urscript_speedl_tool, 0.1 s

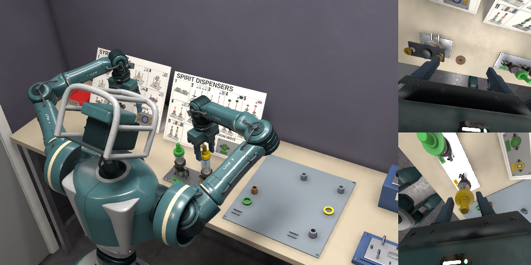R -60 1120 1282, 0 100 0, 74 0 67, 53. L -362 1055 1522, 0 100 0, 85 0 -53, 110. Base. Camera 2175, -5 62 78, 100 7 0

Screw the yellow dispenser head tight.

speedl(in_tool([0.000, 0.001, 0.000, 0.05, 0.04, -2.01]), a=5) # right
rq_move(133) # right
speedl(in_tool([0.000, 0.000, 0.000, 0.00, 0.00, 0.00]), a=5) # left
rq_move(0) # left
set_base([0.000, 0.000, 0.00])
